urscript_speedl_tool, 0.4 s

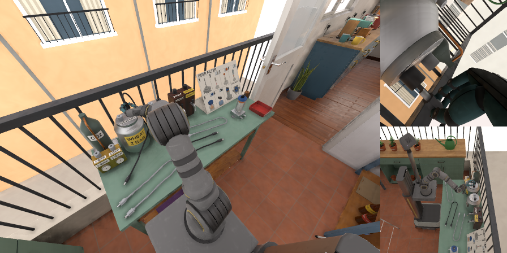R -318 446 566, -62 0 79, -79 0 -62, 10, tips 12 26 104, 19 49 106, 3 49 105. Base. Camera 1490, 0 73 68, 100 0 0

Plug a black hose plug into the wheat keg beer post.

speedl(in_tool([0.007, 0.019, 0.006, 0.00, 0.00, 0.00]), a=5)
rq_move(253)
set_thumb([0.000, 0.000, 0.000])
set_index([0.000, 0.000, 0.000])
set_middle([0.000, 0.000, 0.000])
set_base([0.000, 0.000, 0.000])
